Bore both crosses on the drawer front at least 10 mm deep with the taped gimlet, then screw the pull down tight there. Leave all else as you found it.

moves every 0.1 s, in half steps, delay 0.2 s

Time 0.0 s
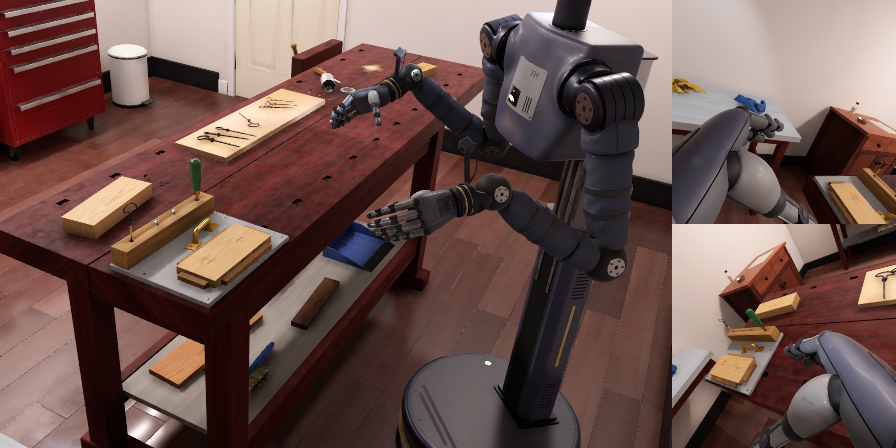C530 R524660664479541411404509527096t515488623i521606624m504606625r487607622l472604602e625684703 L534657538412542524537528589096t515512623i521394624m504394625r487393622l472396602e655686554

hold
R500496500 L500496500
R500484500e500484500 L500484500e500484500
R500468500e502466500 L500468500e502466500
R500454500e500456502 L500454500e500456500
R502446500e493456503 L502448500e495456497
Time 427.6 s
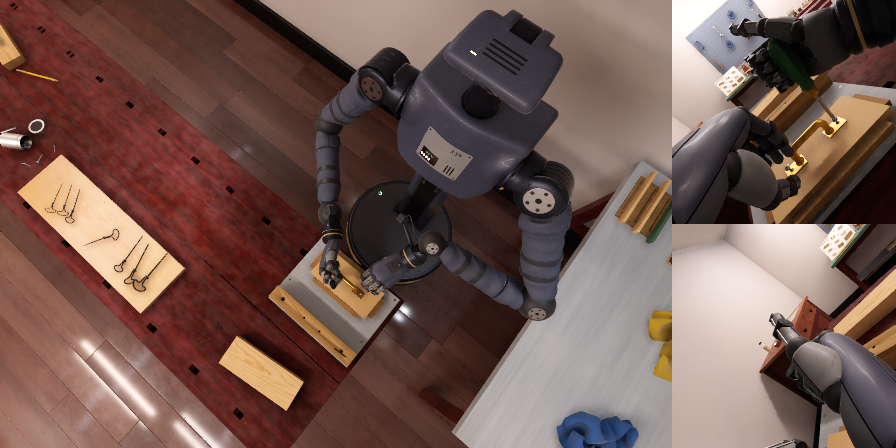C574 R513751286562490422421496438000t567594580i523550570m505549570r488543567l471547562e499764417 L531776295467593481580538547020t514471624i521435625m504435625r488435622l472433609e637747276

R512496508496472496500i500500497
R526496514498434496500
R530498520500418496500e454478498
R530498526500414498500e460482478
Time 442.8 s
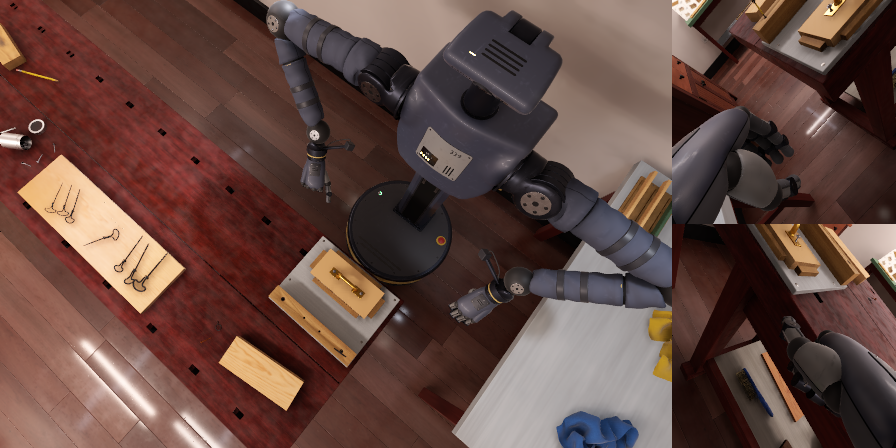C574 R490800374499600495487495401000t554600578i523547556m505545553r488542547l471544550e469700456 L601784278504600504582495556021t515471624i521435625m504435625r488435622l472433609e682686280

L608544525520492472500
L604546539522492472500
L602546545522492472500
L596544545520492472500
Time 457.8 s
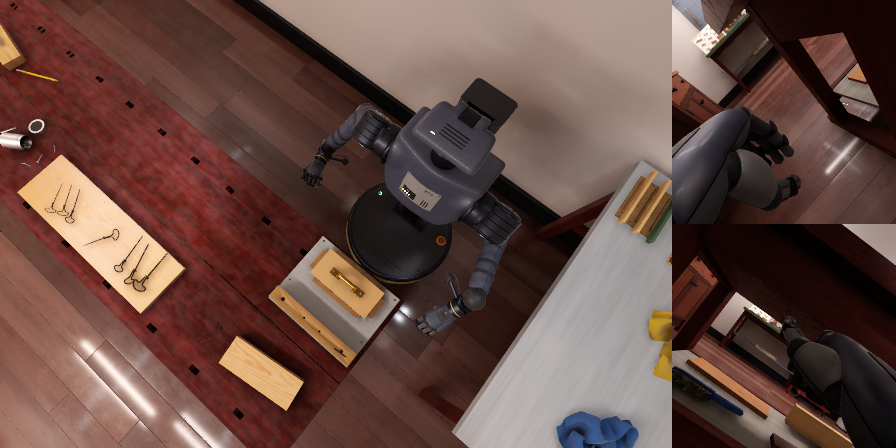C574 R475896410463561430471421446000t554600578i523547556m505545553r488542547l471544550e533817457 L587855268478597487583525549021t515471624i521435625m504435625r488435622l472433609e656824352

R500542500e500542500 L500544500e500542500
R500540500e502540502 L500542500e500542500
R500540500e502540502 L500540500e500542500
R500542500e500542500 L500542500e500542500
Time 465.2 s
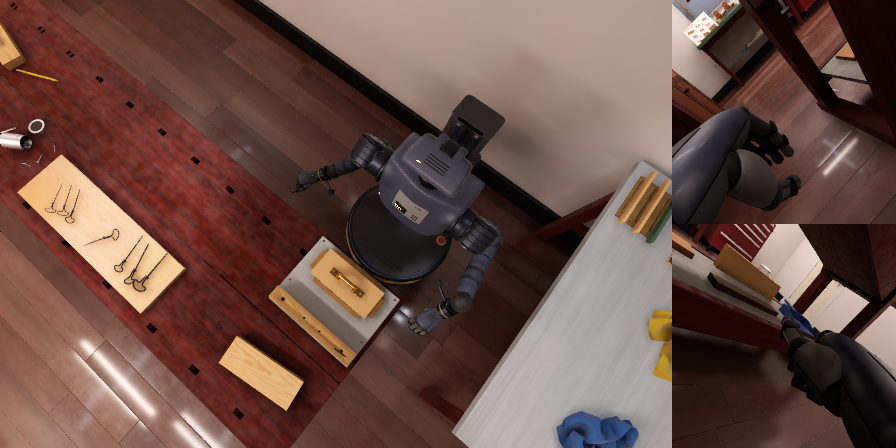C574 R458943430449586490416448482000t554600578i523547556m505545553r488542547l471544550e556859443 L587889268478597487583525549021t515471624i521435625m504435625r488435622l472433609e661859350

R577444425506450488500
R579444421506448488500
R579442421506446488500
R579442421506448488500
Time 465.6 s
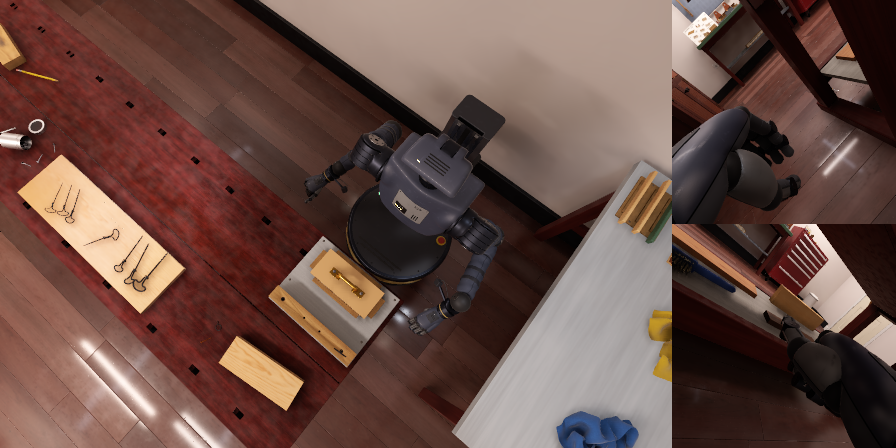C574 R473932415461590480424456452000t554600578i523547556m505545553r488542547l471544550e562847457 L587889268478597487583526549021t515471624i521435625m504435625r488435622l472433609e661859350

R575446425506450488500
R569452431506454490500
R555460445506464490500
R538470460504474492500
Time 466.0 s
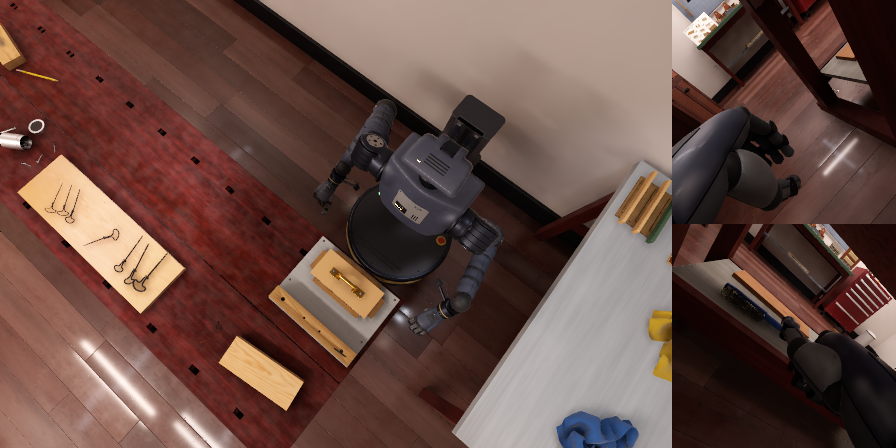C574 R490920398477594474444465425000t554600578i523547556m505545553r488542547l471544550e554832472 L587889268478597487583526549021t515471624i521435625m504435625r488435622l472433609e661859350

R522484478500484496500
hold
hold
R498500500500500500500
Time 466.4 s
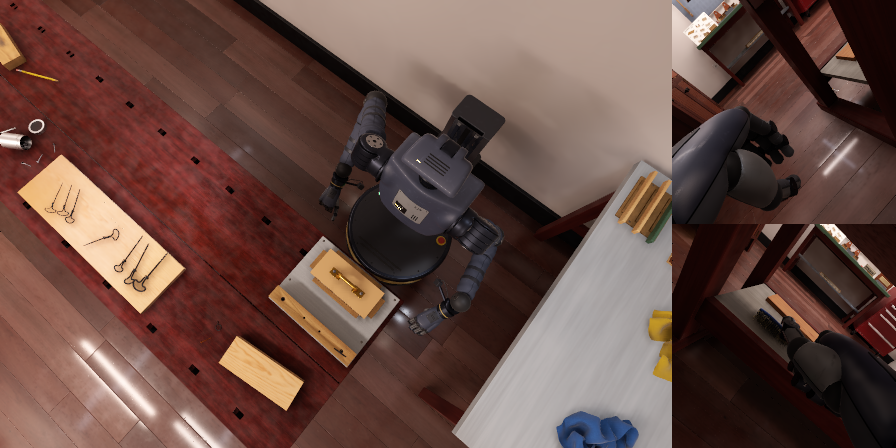C574 R498915391485595473456469416000t554600578i523547556m505545553r488542547l471544550e544826478 L587889268478597487583526549021t515471624i521435625m504435625r488435622l472433609e661859350

hold
hold
B499500503
B498500510
B496500517
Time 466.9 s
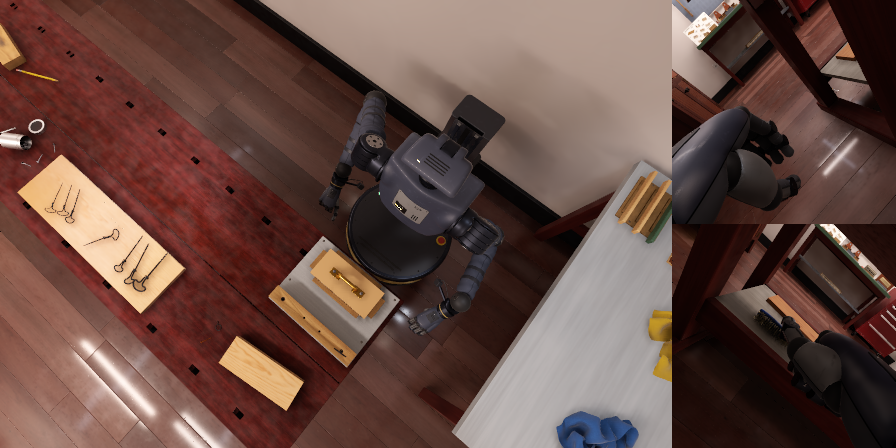C574 R498915391485595473456469416000t554600578i523547556m505545553r488542547l471544550e543826478 L587889268478597487583526549021t515471624i521435625m504435625r488435622l472433609e661859350

B494500524
B493500530
B491500537
R500500498 B490500543
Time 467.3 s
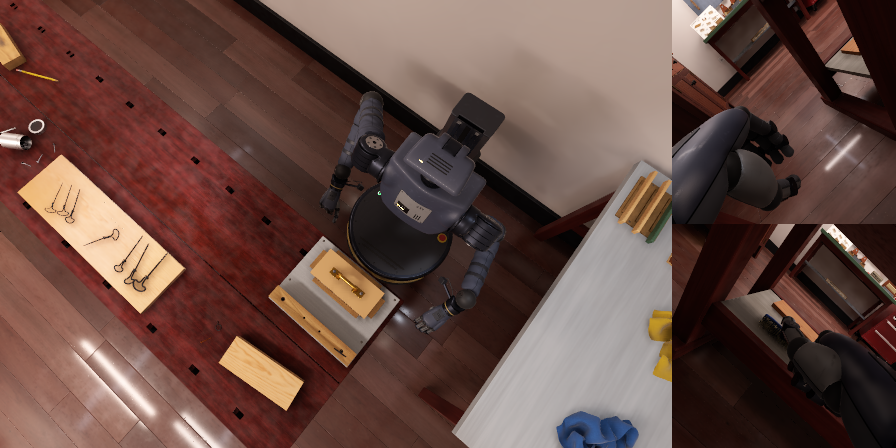C574 R499915387487595472461469413000t554600578i523547556m505545553r488542547l471544550e540826477 L595889269479597486580525554021t515471624i521435625m504435625r488435622l472433609e663859354

B488499549
L502500500 B487499555
B485499559
B484499563
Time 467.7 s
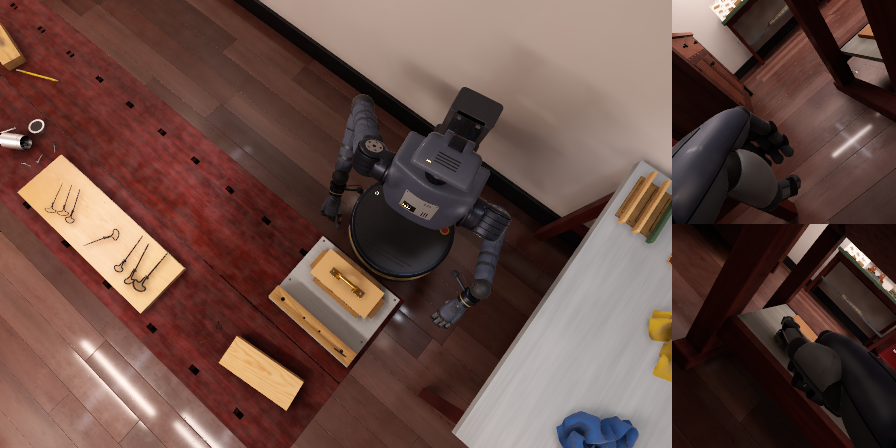C574 R502915379491595470473469409000t554600578i523547556m505545553r488542547l471544550e531826474 L613890275481597483572525564021t515471624i521435625m504435625r488435622l472433609e669859367

B483499568
B483499573
B482499576
B481498579
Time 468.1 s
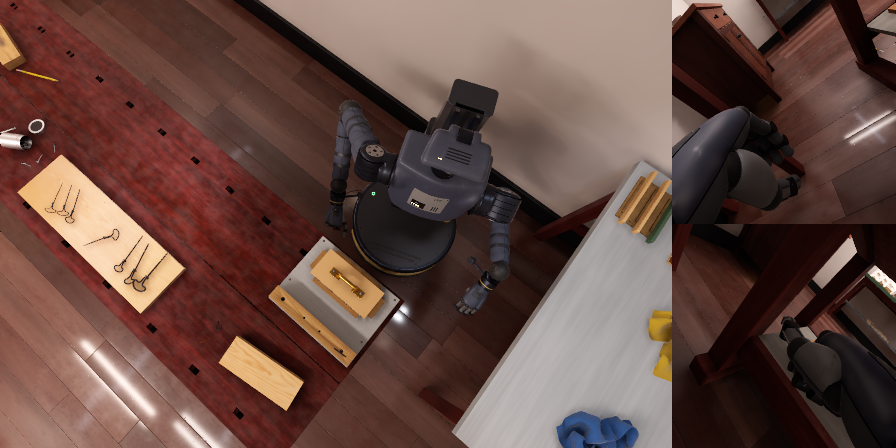C574 R508915368497595469491469405000t554600578i523547556m505545553r488542547l471544550e518826467 L637889288484597480558526577021t515471624i521435625m504435625r488435622l472433609e674859389

R500500500 B480498581
B480498582
B480498582
B480498584
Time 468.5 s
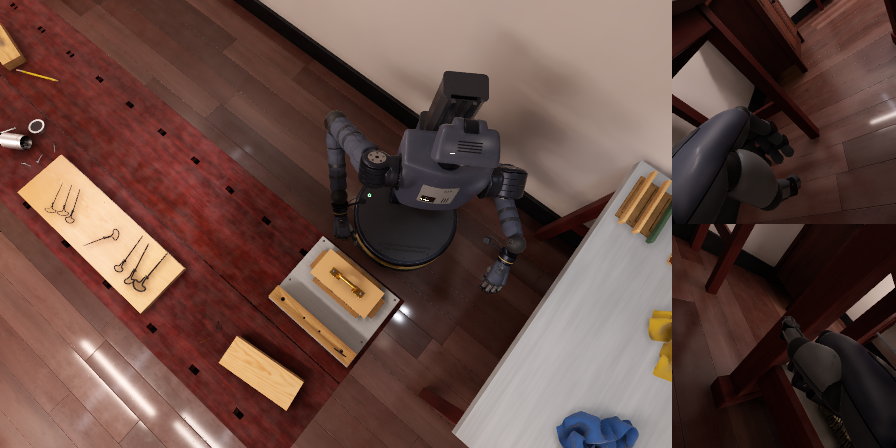C574 R518915356504595469514469406000t554600578i523547556m505545553r488542547l471544550e504826455 L663890310490597477538526589021t515471624i521435625m504435625r488435622l472433609e675859416

B479498584
L500498502 B479498584
R500500500 B480498583
L500500500 B481498581
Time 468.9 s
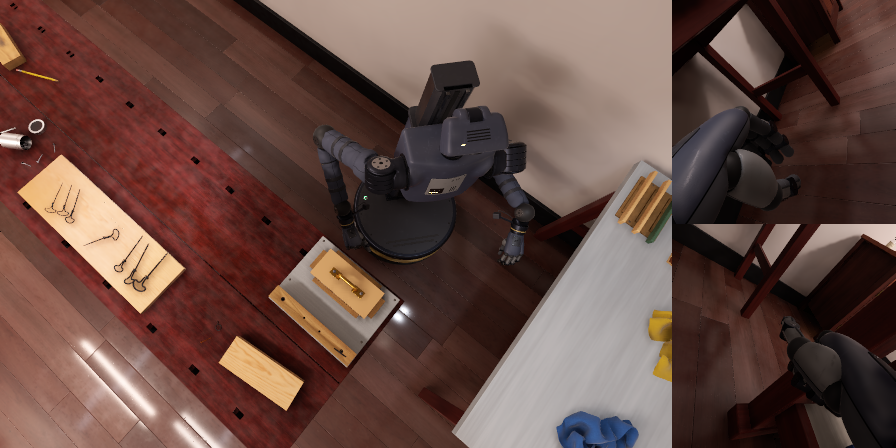C574 R532915347512595471537469413000t554600578i523547556m505545553r488542547l471544550e493826439 L684890339496597475514526596021t515471624i521435625m504435625r488435622l472433609e668859445

B481498579
B481498576
B482498573
B483498569
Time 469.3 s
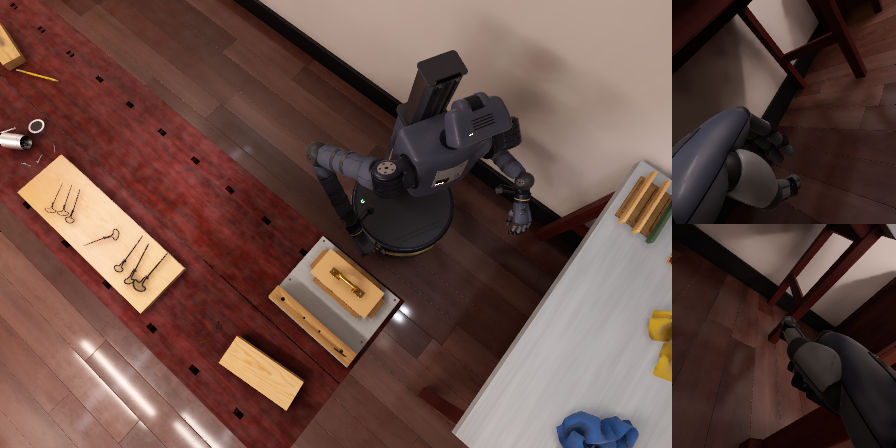C574 R547915342519595475558469424000t554600578i523547556m505545553r488542547l471544550e487826422 L696889371502597475490526596021t515471624i521435625m504435625r488435622l472433609e655859470

B484498566
B485498561
B487498556
B488499550
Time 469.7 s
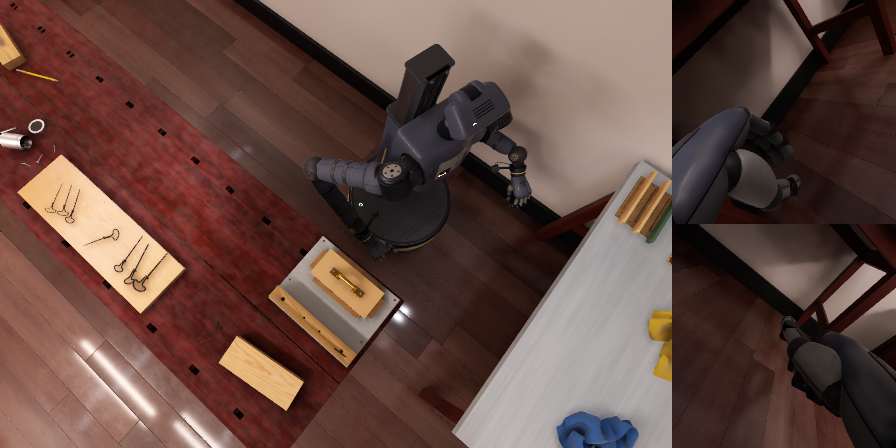C574 R560915340523595480572469438000t554600578i523547556m505545553r488542547l471544550e485826406 L700889400508597476471526592021t515471624i521435625m504435625r488435622l472433609e639859489

L500500498 B489499545
B491499540
R498500500 B493499534
B494499527
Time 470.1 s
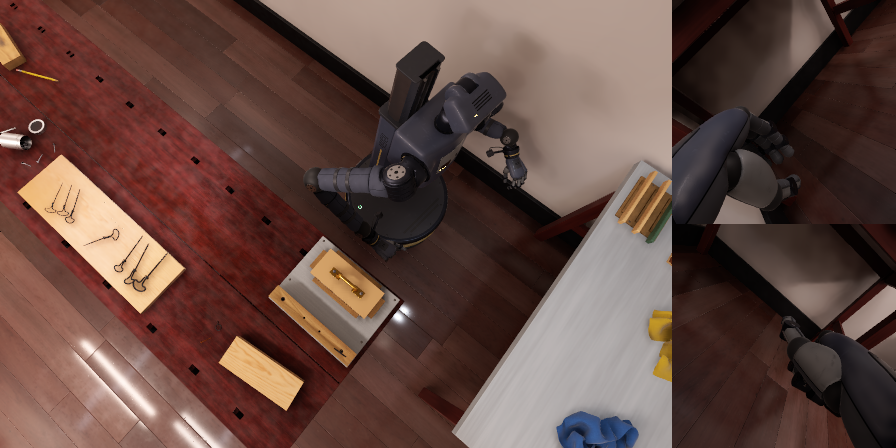C574 R570915341526595483580469449000t554600578i523547556m505545553r488542547l471544550e486826394 L699889421511597477457526587021t515471624i521435625m504435625r488435622l472433609e624859500

B495499521
B497499514
L500500498 B499499507
R500500500 B497499503
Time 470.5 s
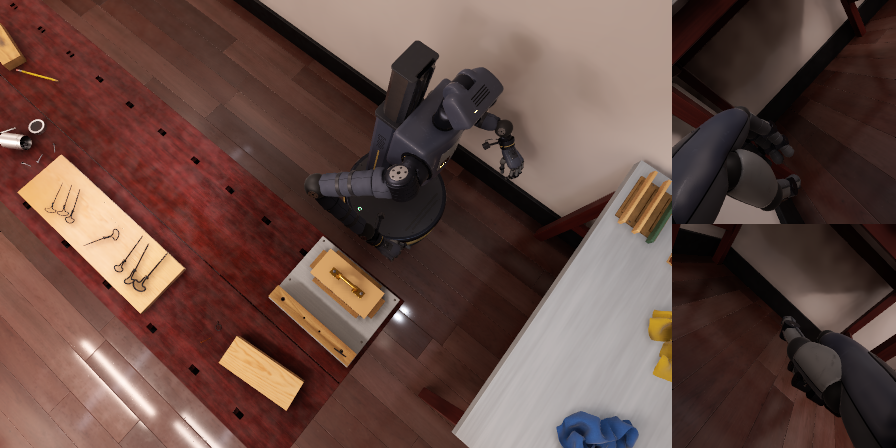C574 R574915342527595485584469455000t554600578i523547556m505545553r488542547l471544550e487826388 L697889431513597478451526583021t515471624i521435625m504435625r488435622l472433609e616859505

B491499502
B483499500
B474499496
B466499493
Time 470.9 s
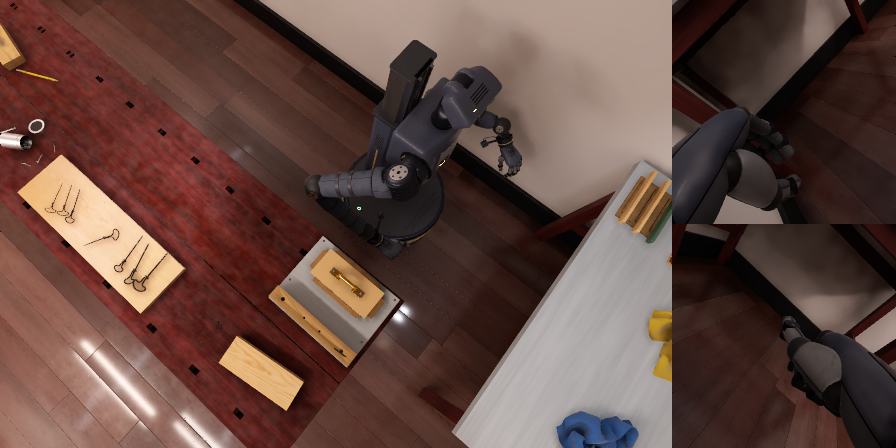C574 R574915343527595486585469457000t554600578i523547556m505545553r488542547l471544550e486826387 L696889434513597478450525583021t515471624i521435625m504435625r488435622l472433609e613859507

B459500491
B453500490
B447501491
B441501492
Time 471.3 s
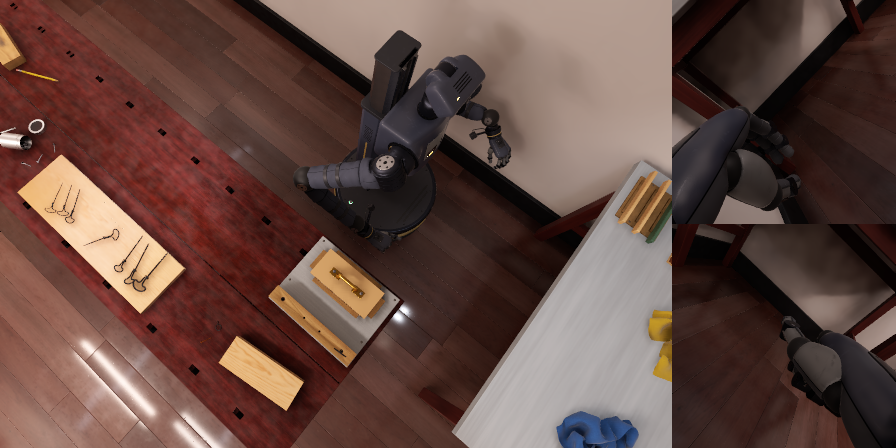C574 R562915353527595486585469457000t554600578i523547556m505545553r488542547l471544550e476826395 L683889445513597478449525582021t515471624i521435625m504435625r488435622l472433609e602859516

B436501493
B433501494
L500500500 B431502494
B430502495
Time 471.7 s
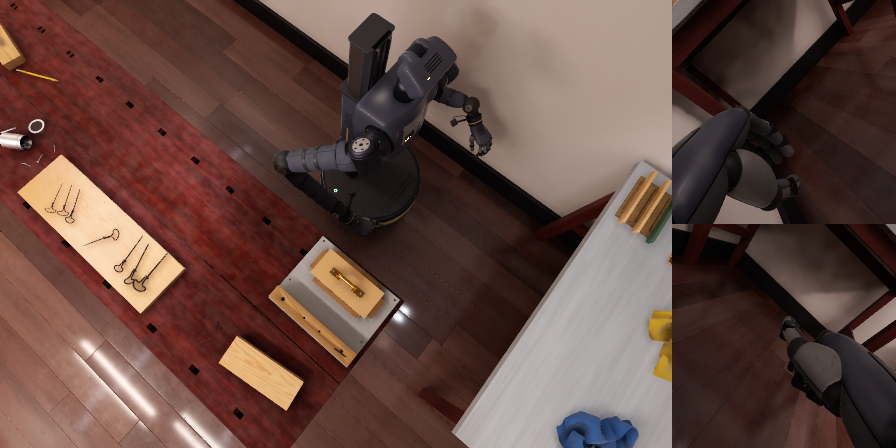C574 R541915370527595486585469457000t554600578i523547556m505545553r488542547l471544550e456826411 L663889460513597478450525583021t515471624i521435625m504435625r488435622l472433609e583859531

B429502498
B429502500
B431501500
B433501501
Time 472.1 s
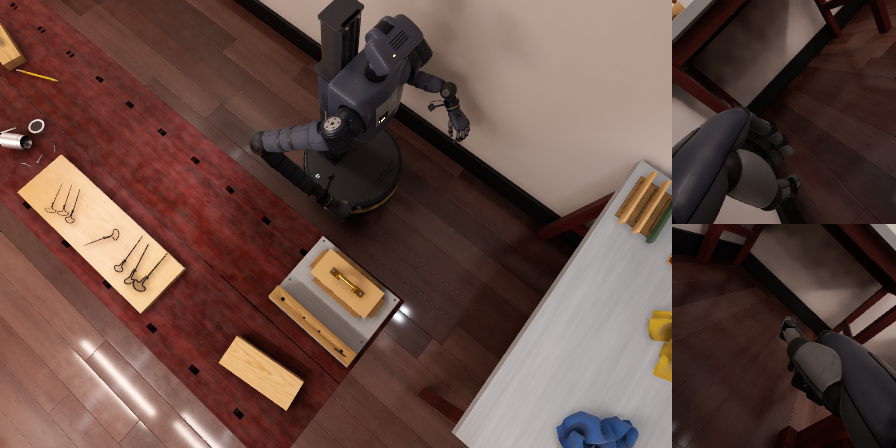C574 R517915389527595485584469456000t554600578i523547556m505545553r488542547l471544550e432826432 L639889479513597478451526583021t515471624i521435625m504435625r488435622l472433609e560859550

B437501501
B441501501
B447501502
B452501502
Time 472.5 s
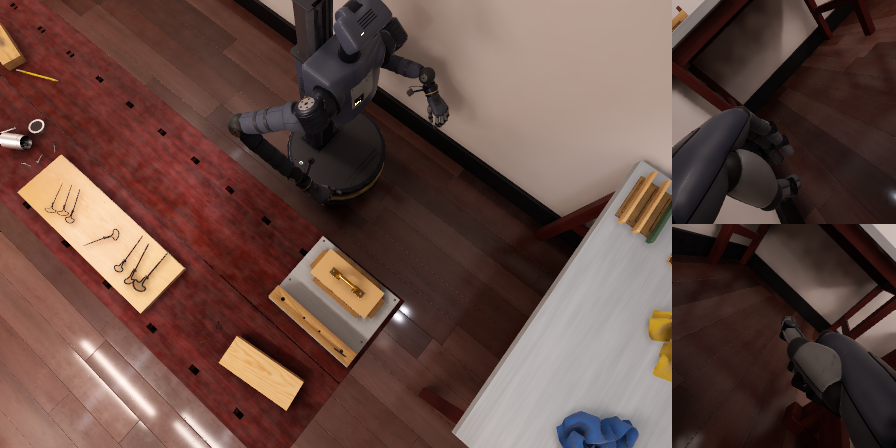C574 R494915407527595485584469456000t554600578i523547556m505545553r488542547l471544550e409826451 L618889497513597478451526583021t515471624i521435625m504435625r488435622l472433609e538859568

B459501502
B466501503
B474501503
B483501502
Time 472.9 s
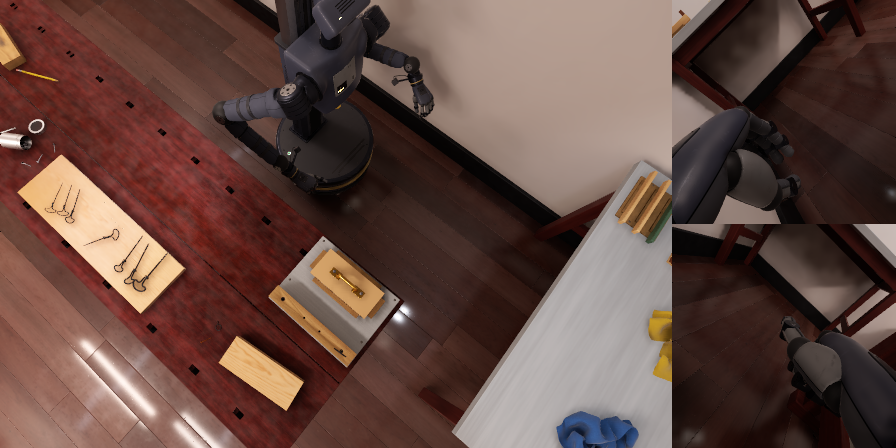C574 R479915420527595485584469456000t554600578i523547556m505545553r488542547l471544550e393826464 L602889509513597478451526583021t515471624i521435625m504435625r488435622l472433609e522859582

B491501502
hold
hold
hold
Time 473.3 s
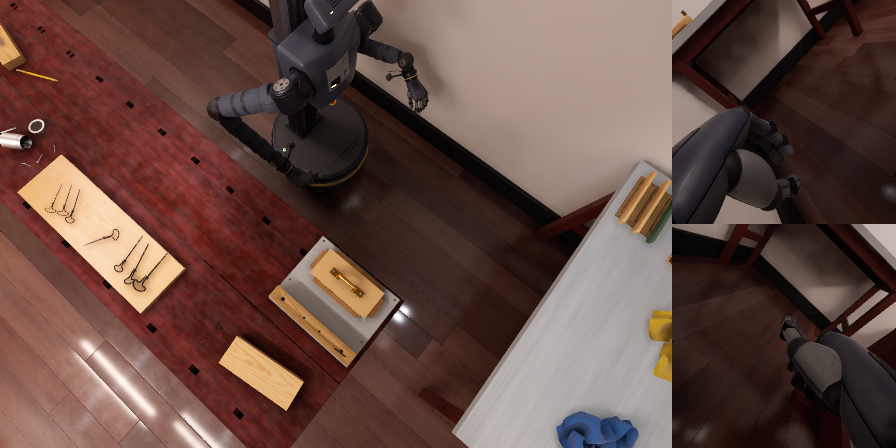C574 R475915424528595485584469456000t554600578i523547556m505545553r488542547l471544550e387826469 L597889514513597478450526583021t515471624i521435625m504435625r488435622l472433609e515859587

hold
hold
R500498500 L500498500 B500500500
R500494500 L500494500
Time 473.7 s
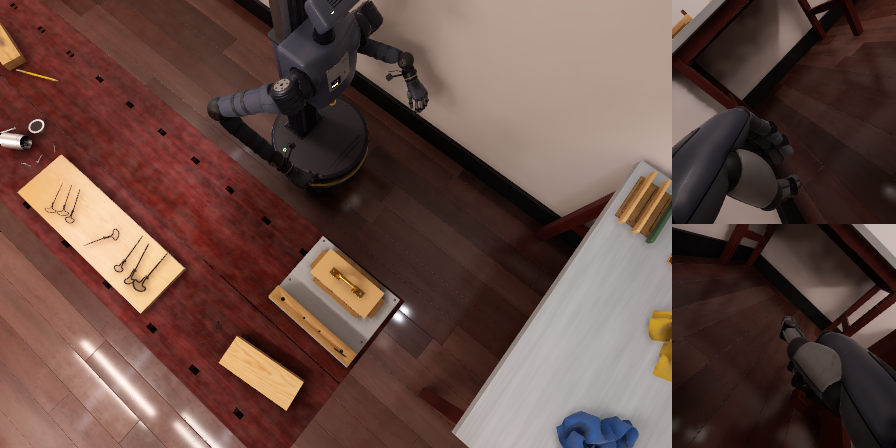C574 R475915424527595486584469456000t554600578i523547556m505545553r488542547l471544550e387826469 L597889514513597478450526583021t515471624i521435625m504435625r488435622l472433609e515859588

R500488500e500488500 L500488500e500486500
R500480500e502480500 L500480500e498476500
R500474500e502474500 L500474500e498470500
R500470500e500468500 L500470500e500468500
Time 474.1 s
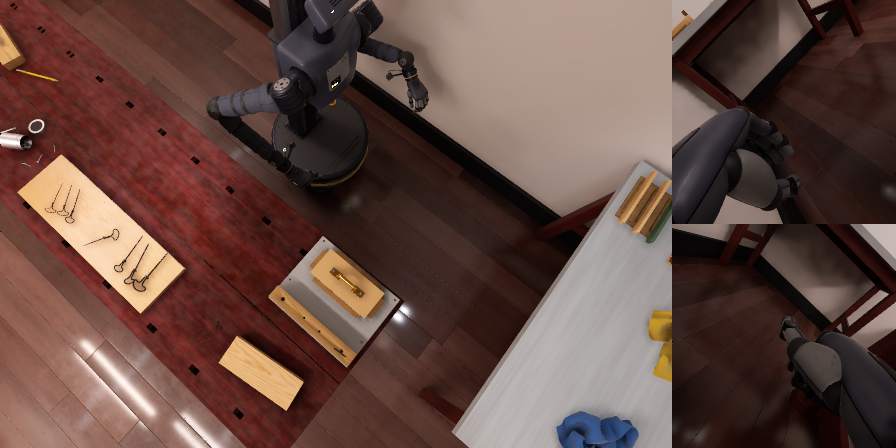C574 R475913424527595486584469456000t554600578i523547556m505545553r488542547l471544550e387825469 L598887514513597478450526583021t515471624i521435625m504435625r488435622l472433609e515858588

R500462500e500462500 L500462500e500462500
R500456500e500458500 L500456500e500458500
R500452500e498454500 L500452500e500458500
R500450500e496452500 L500450500e502458502
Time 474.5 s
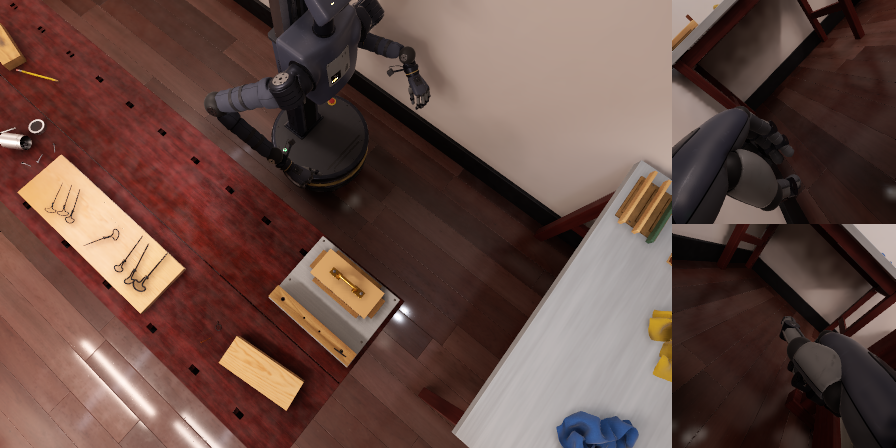C574 R475906424527595486584469456000t554600578i523547556m505545553r488542547l471544550e387818469 L597880514513597478450526583021t515471624i521435625m504435625r488435622l472433609e515851588

R500452500e498454500 L500452500e502458502
R500458500e500458500 L500458500e500458500
R500458500e500458500 L500458500e500458500
R500458502e500458502 L500458500e500458500
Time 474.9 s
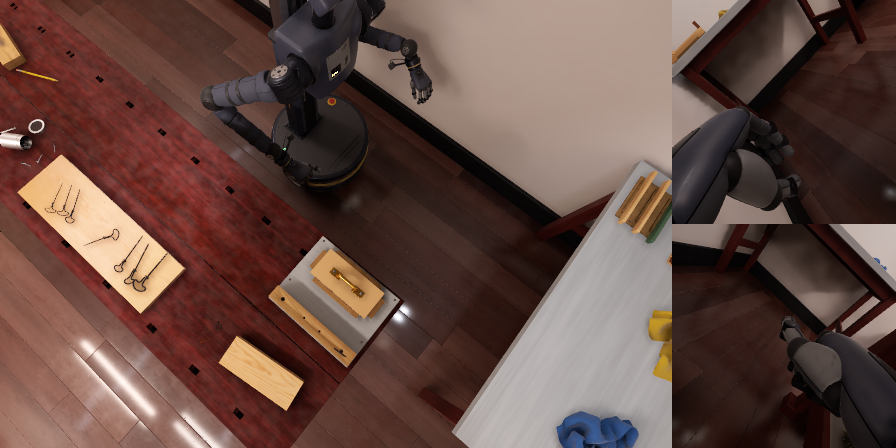C574 R475895424527595486584469456000t554600578i523547556m505545553r488542547l471544550e387808469 L597869514513597478450526583021t515471624i521435625m504435625r488435622l472433609e516842588

R500458502e500458502 L500458500e500458500
R500462500e500460500 L500460500e500458500
R500460500e500460500 L500460500e500458500
R500460500e500460500 L500460500e500460500
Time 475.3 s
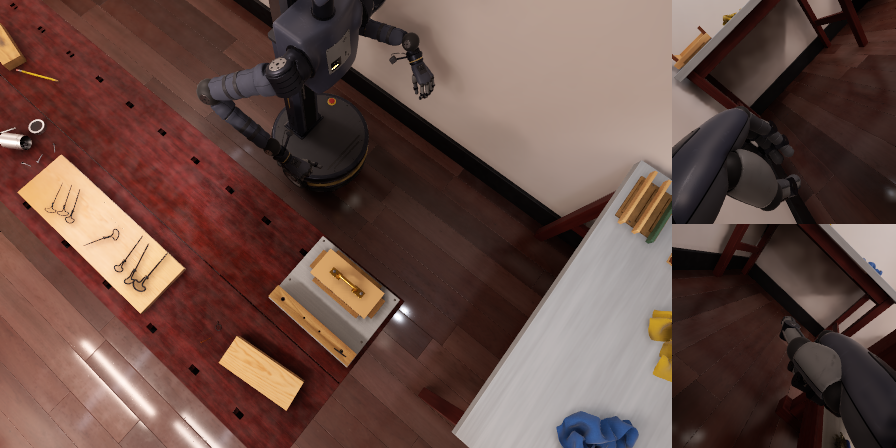C574 R475886424527595486584469456000t554600578i523547556m505545553r488542547l471544550e387799469 L597860514513597478450526583021t515471624i521435625m504435625r488435622l472433609e516832588

R500460500e500460500 L500462500e500460498
R500458500e500458500 L500458500e500460500
R500458500e500458500 L500458500e500460500
R500460500e500460500 L500460500e500460500
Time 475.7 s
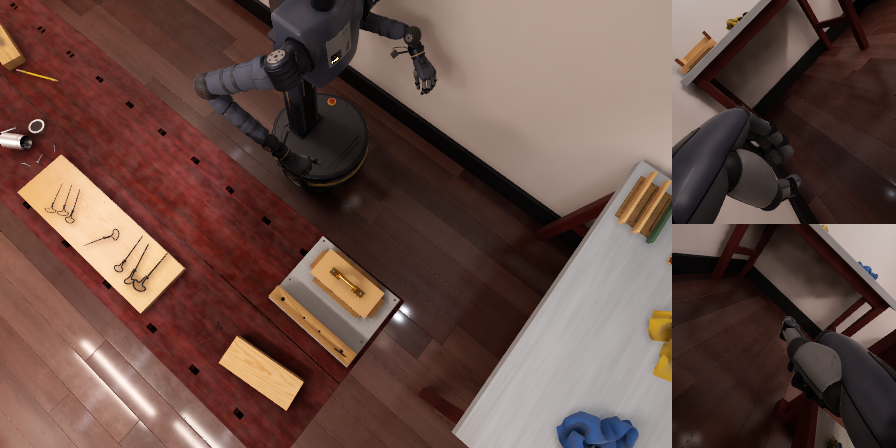C574 R475877424527595486584469456000t554600578i523547556m505545553r488542547l471544550e387790469 L597852514513597478450525583021t515471624i521435625m504435625r488435622l472433609e515824588

R500462500e500460500 L500462500e500460500
R500462500e500460500 L500460500e500460500
R500460500e500460500 L500460500e500460500
R500460500e500460500 L500460500e500460500
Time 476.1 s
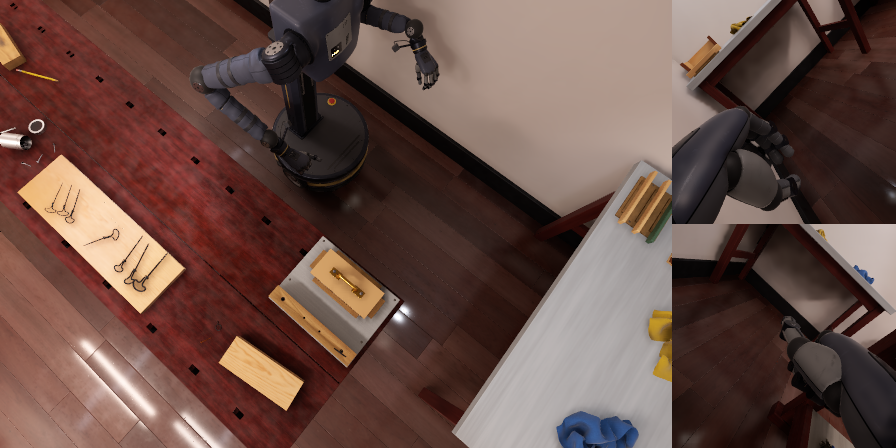C574 R475869424527595486584469456000t554600578i523547556m505545553r488542547l471544550e387781469 L597843514513597478450526583021t515471624i521435625m504435625r488435622l472433609e515815588

R500460500e500460500 L500460500e500460500
R500460500e500460500 L500460500e500460500
R500460500e500460500 L500462500e500460500
R500458500e500458500 L500458500e500460500
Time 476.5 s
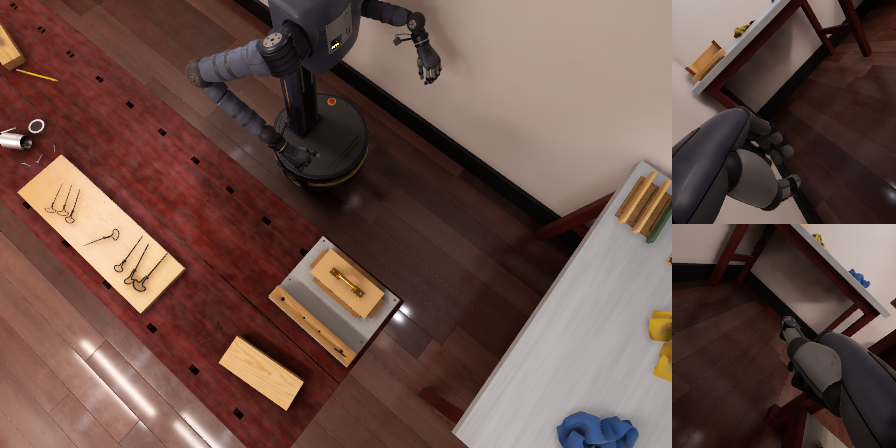C574 R475860424527595486584469456000t554600578i523547556m505545553r488542547l471544550e387772469 L597834514513597478450526583021t515471624i521435625m504435625r488435622l472433609e515806588

R500458500e500458500 L500458500e500460500
R500462500e500460500 L502460500e500460500
R500460500e500460500 L502460500e500460500
R500460500e500460500 L500460500e500458500
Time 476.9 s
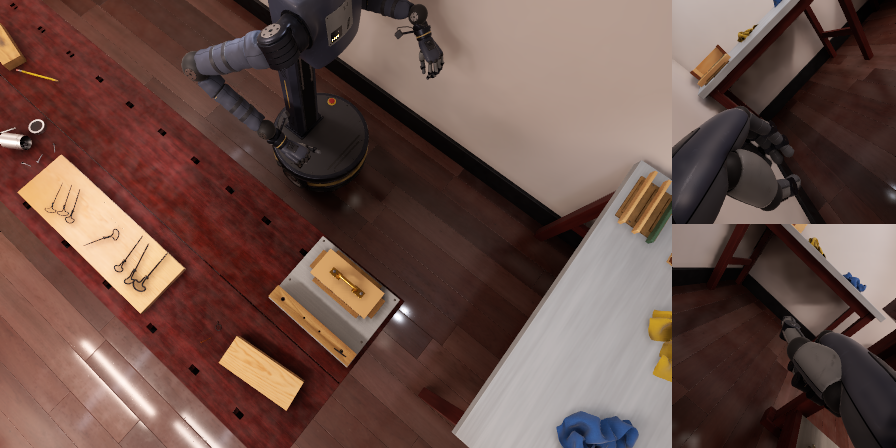C574 R475851424527595486584469456000t554600578i523547556m505545553r488542547l471544550e387763469 L597825514513597478450526583021t515471624i521435625m504435625r488435622l472433609e515797588

R500458500e500458500 L500458500e500458500
R500458500e500458500 L500458500e500458500
R500458500e500458500 L500458500e500458500
R500458500e500458500 L500458500e500458500
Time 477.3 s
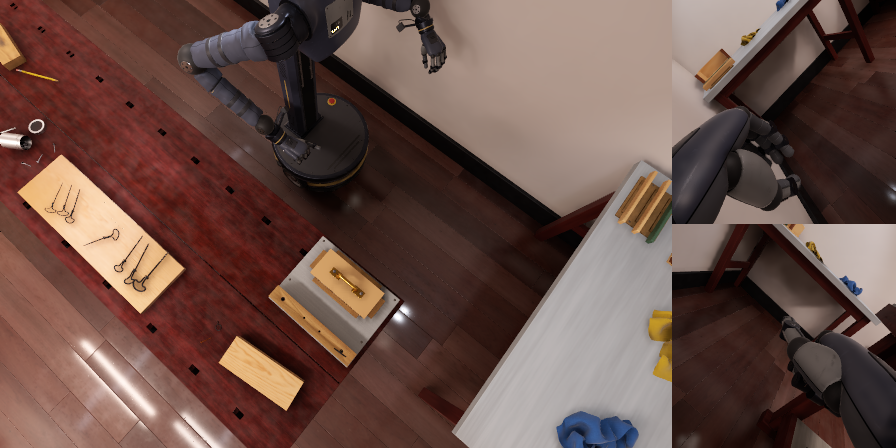C574 R475842424527595486584469456000t554600578i523547556m505545553r488542547l471544550e387755469 L598816514513597478450526583021t515471624i521435625m504435625r488435622l472433609e516788588

R500460500e500460500 L500460500e498458500
R500460500e500460500 L500460500e500458500
R500460500e500460502 L500460500e500458500
R500458500e500458502 L500458500e500458500
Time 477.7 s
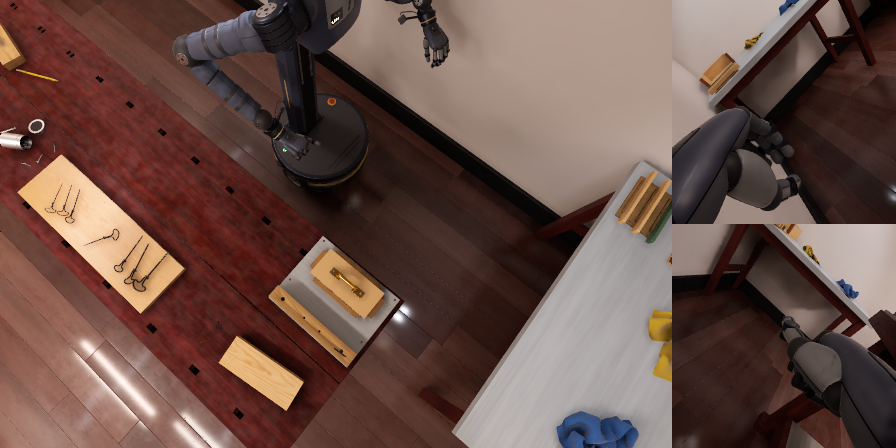C574 R475833424527595486584469456000t554600578i523547556m505545553r488542547l471544550e387746469 L598807514513597478450526583021t515471624i521435625m504435625r488435622l472433609e516779588

R500458500e500458500 L500456500e500458500
R500456500e500458500 L500456500e500458500
R500460500e500458500 L500460500e498458500
R500464500e502462500 L500466500e498458498
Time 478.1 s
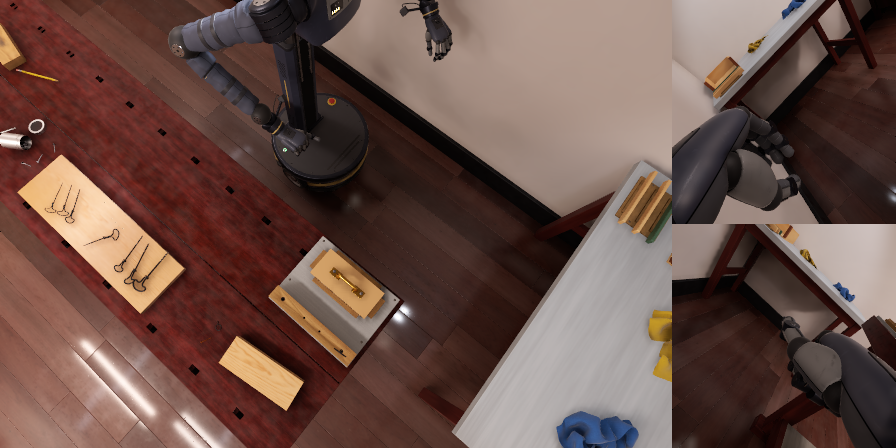C574 R475824424527595486584469456000t554600578i523547556m505545553r488542547l471544550e387737469 L598798514513597478450526583021t515471624i521435625m504435625r488435622l472433609e516770588

R500472500e504468500 L500472500e496460498
R500478500e502476500 L500478500e498470500
R500484500e500484500 L500484500e500482500
R500490500 L500490500
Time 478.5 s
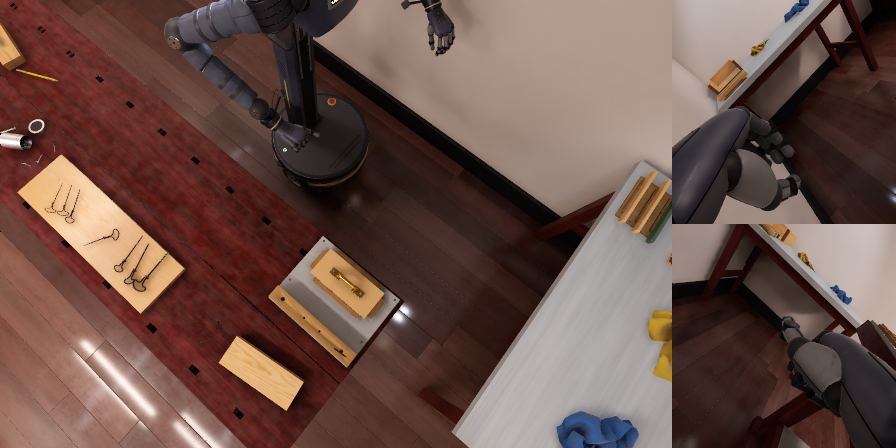C574 R475817424527595486584469456000t554600578i523547556m505545553r488542547l471544550e387728469 L598791514513597478450526583021t515471624i521435625m504435625r488435622l472433609e515761587

L500496500
hold
hold
L500498500
R500492500e500492498 L500490500e500492500
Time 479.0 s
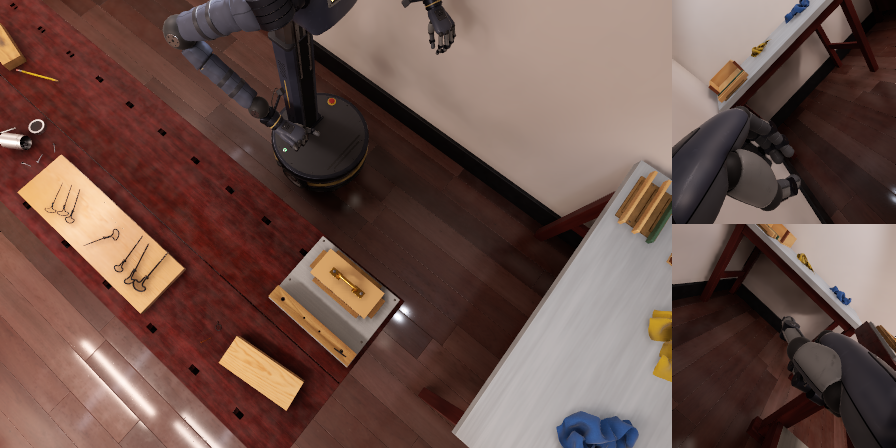C574 R475815424527595486584469456000t554600578i523547556m505545553r488542547l471544550e387726469 L598790514513597478450526583021t515471624i521435625m504435625r488435622l472433609e515759587

R500478500e500478498 L500478500e500478500
R500462500e500464500 L500462500e500464500
R500450500e498454502 L500452500e502458502
R500448500e498452500 L500448500e502458502
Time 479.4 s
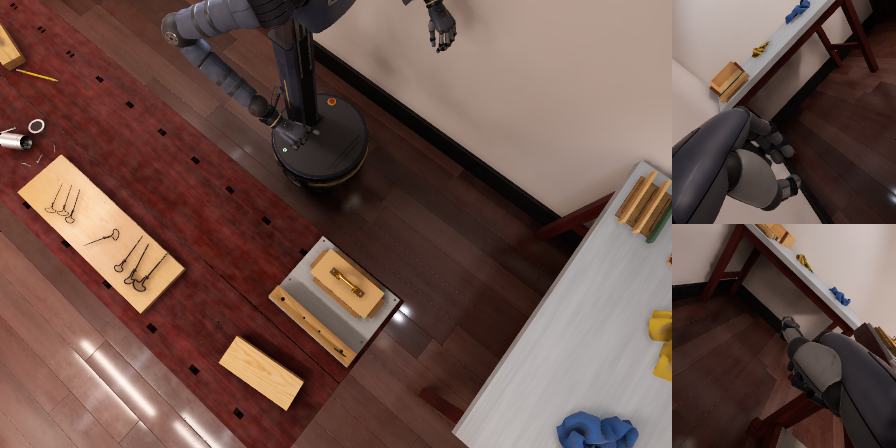C574 R475812424527595486584469456000t554600578i523547556m505545553r488542547l471544550e387724469 L598786514513597478450526583021t515471624i521435625m504435625r488435622l472433609e515757588

R500452500e498454500 L500452500e502458500
R500460500e500458500 L500458500e500458500
R500460500e500460500 L500460500e500458500
R500458500e500458500 L500458500e500458500
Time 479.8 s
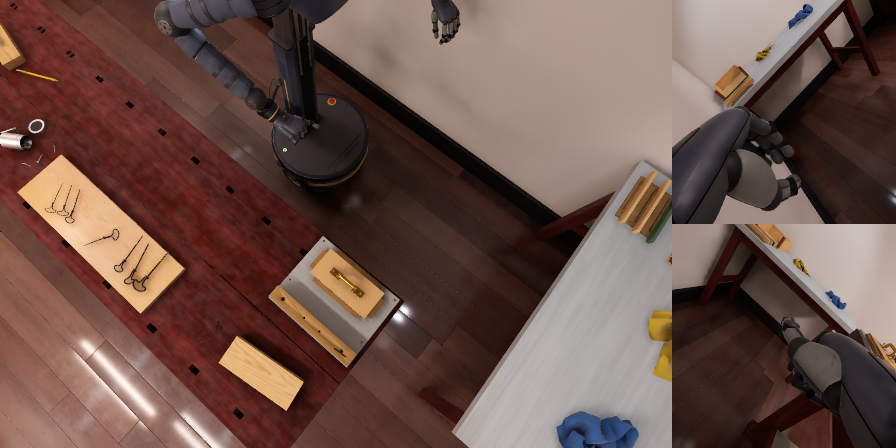C574 R475801424527595486584469456000t554600578i523547556m505545553r488542547l471544550e387714469 L597776514513597478450526583021t515471624i521435625m504435625r488435622l472433609e516748588

R500458500e500458500 L500458500e500458500
R500464500e502462500 L500462500e498458500
R500474500e504470500 L500474500e496462498
hold
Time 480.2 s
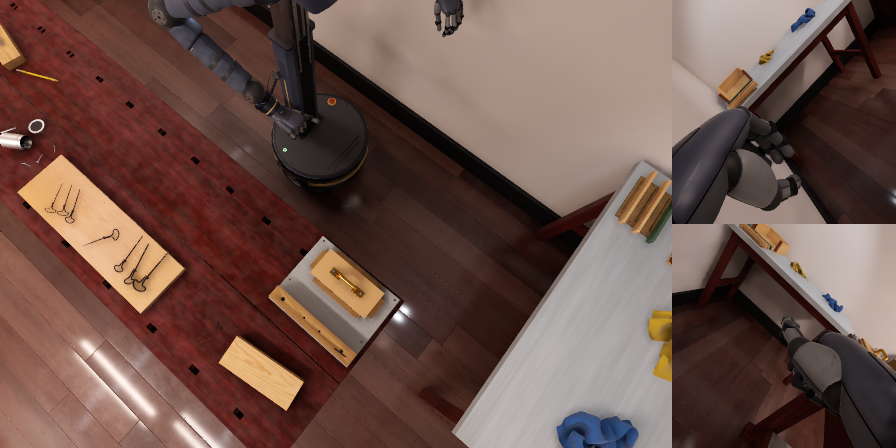C574 R475793424527595486584469456000t554600578i523547556m505545553r488542547l471544550e387705469 L597767514513597478450526583021t515471624i521435625m504435625r488435622l472433609e516739588

hold
hold
hold
hold
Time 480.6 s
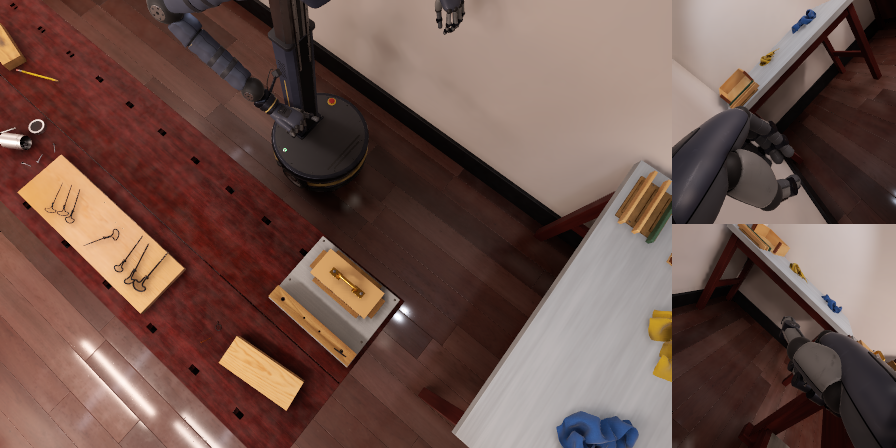C574 R475791424527595486584469456000t554600578i523547556m505545553r488542547l471544550e387701469 L597765514513597478450526583021t515471624i521435625m504435625r488435622l472433609e515734587

hold
B500500497
B500500492
B500500485
B500500479
B500500474
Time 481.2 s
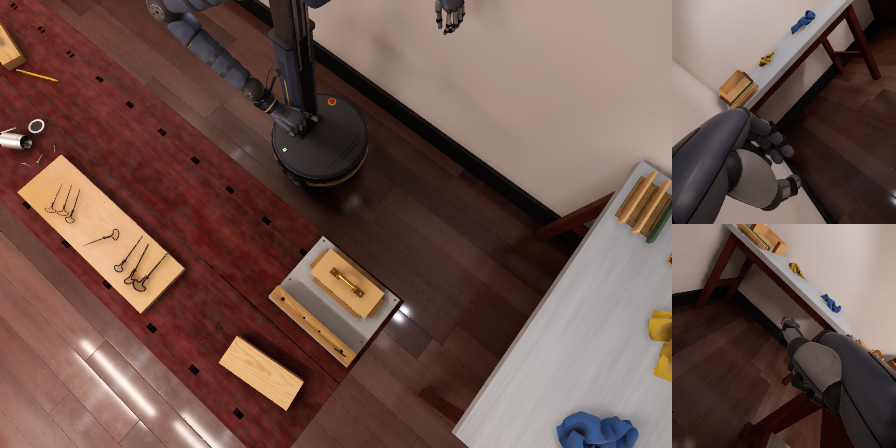C574 R474790424527595485584469455000t554600578i523547556m505545553r488542547l471544550e387701470 L597764513513597478451526583021t515471624i521435625m504435625r488435622l472433609e516734587

B500500469
L500500498 B500500463
R498500500 B500500458
B500500453
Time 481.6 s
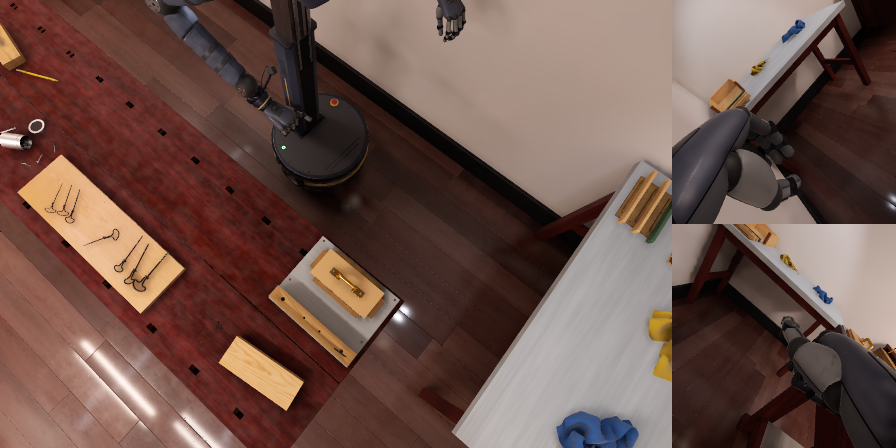C574 R467790425526595483580469449000t554600578i523547556m505545553r488542547l471544550e384701477 L597764504511597477457526587021t515471624i521435625m504435625r488435622l472433609e521734585

B500500449
B500500444
B500500440
B500500435
